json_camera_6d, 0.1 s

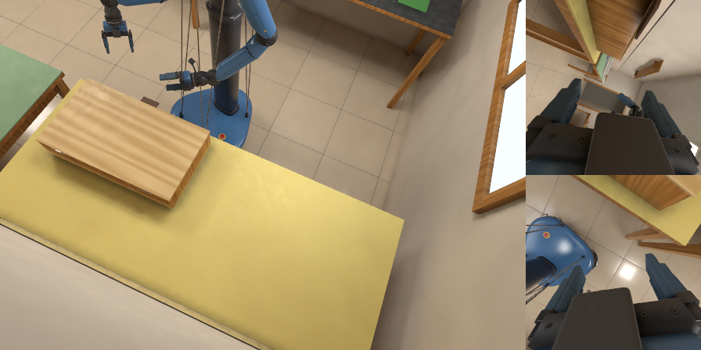R -658 -579 1523, -12 66 74, -94 17 -31, 94. L -453 -431 1541, -99 11 -2, 0 -19 -98, 94. Base. Camera 1403, 9 -38 -92
{"right": {"position": [-0.658, -0.579, 1.523], "rotation": [0.327, 0.733, -0.597, -0.937, 0.169, -0.305], "gripper": 0.094}, "left": {"position": [-0.453, -0.431, 1.541], "rotation": [0.112, 0.976, -0.185, -0.005, -0.186, -0.983], "gripper": 0.094}, "base": [0.000, 0.000, 0.000]}

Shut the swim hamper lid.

{"right": {"position": [-0.657, -0.580, 1.523], "rotation": [0.327, 0.733, -0.597, -0.937, 0.168, -0.306], "gripper": 0.094}, "left": {"position": [-0.452, -0.431, 1.541], "rotation": [0.112, 0.976, -0.185, -0.002, -0.186, -0.982], "gripper": 0.094}, "base": [-0.045, -0.012, 0.000]}
